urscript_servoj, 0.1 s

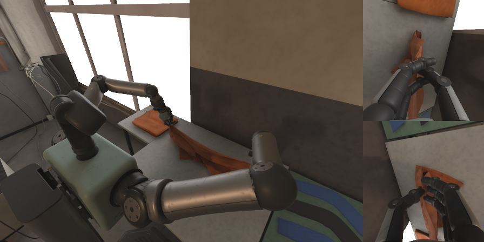R joints -32 125 16 101 -44 13 -49, 596 -462 208, 39 1 -92, -92 5 -39, 0, tips 0 -5 143, 23 5 144, 0 12 147, -23 6 145. L joints 115 31 -110 102 -70 -5 -23, 634 142 227, 43 0 -90, 90 -6 43, 0, tips 0 -7 141, 23 15 138, 0 -19 152, -23 13 138. Torso joints 712. Base. Camera -70 -500 924, 64 50 -59, 59 -81 -4
servoj([-0.5504, 2.1876, 0.2816, 1.7575, -0.7616, 0.2195, -0.8532]) # right
rq_move(255) # right
set_thumb([0.000, -0.005, 0.143]) # right
set_index([0.023, 0.005, 0.144]) # right
set_middle([0.000, 0.012, 0.147]) # right
set_ring([-0.023, 0.006, 0.145]) # right
servoj([2.0125, 0.5351, -1.9223, 1.7787, -1.2180, -0.0787, -0.3961]) # left
rq_move(255) # left
set_thumb([0.000, -0.007, 0.141]) # left
set_index([0.023, 0.015, 0.138]) # left
set_middle([0.000, -0.019, 0.152]) # left
set_ring([-0.023, 0.013, 0.138]) # left
set_torso([0.712])
set_base([0.000, 0.000, 0.0000])

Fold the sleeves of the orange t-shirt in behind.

servoj([-0.5234, 2.1388, 0.2514, 1.8126, -0.7574, 0.1701, -0.8618]) # right
set_thumb([0.000, -0.001, 0.141]) # right
set_middle([0.000, 0.004, 0.144]) # right
set_ring([-0.023, 0.005, 0.145]) # right
servoj([2.0080, 0.5516, -1.9458, 1.8456, -1.2007, -0.1106, -0.3529]) # left
set_thumb([0.000, -0.026, 0.124]) # left
set_middle([0.000, 0.017, 0.136]) # left
